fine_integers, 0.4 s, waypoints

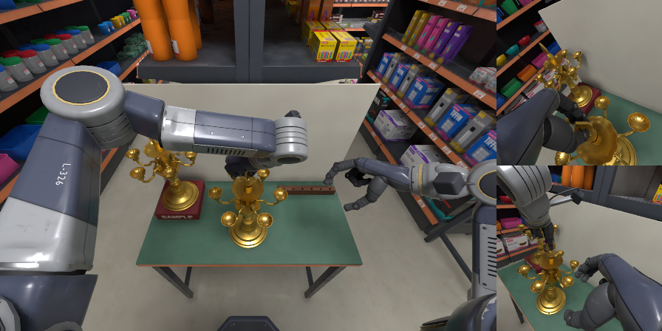R 382 -215 408, -6 53 -85, 90 39 18, 56, tips 15 12 124, 24 82 125, 7 83 126, -10 41 66, -21 39 60. L 485 2 364, 17 -8 -98, -50 -87 -1, 1, tips 16 -36 124, 24 -52 125, 7 -52 125, -10 -43 56, -22 -42 51. Base. Head 0 47. Camera 114 -2 790, 68 0 -73, 0 -100 0
38234,-21488,40757,-14374,-23223,-6174,5581,1502,1151,12396,2378,8214,12516,659,8250,12560,-1031,4061,6594,-2117,3880,5967,48467,186,36418,29864,-7957,2829,130,1639,-3564,12426,2438,-5204,12531,729,-5184,12498,-1036,-4319,5607,-2191,-4176,5086,0,0,0,-12,8188

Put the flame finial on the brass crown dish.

38231,-21465,40764,-14377,-23227,-6167,5597,1507,1147,12393,2374,8226,12510,656,8254,12556,-1047,4069,6519,-2078,3880,5971,48395,163,35958,29854,-7959,2828,0,1804,-4798,12016,2228,-4489,12250,602,-4463,12125,-1073,-4276,5566,-2149,-4173,5079,-1,0,-1,-15,8189
